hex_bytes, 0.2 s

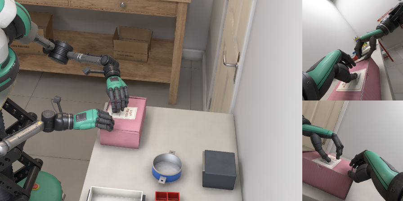R -105 1118 1307, 68 67 29, 71 -69 -8, 15, tips 16 34 123, 21 64 125, 4 64 125, -13 64 122, -28 67 109. L -80 1109 1387, 15 77 -62, -17 64 75, 20, tips 11 -26 125, 21 -61 125, 4 -61 125, -13 -62 122, -27 -64 109. Base. Camera 2095, 3 61 79, 100 -6 0

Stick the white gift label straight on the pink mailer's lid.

800800800800800800B7A7F27E480C80080080080080080080080080080080080085988679A800800800B058137E6801800800800800800800800800800800800800800800800
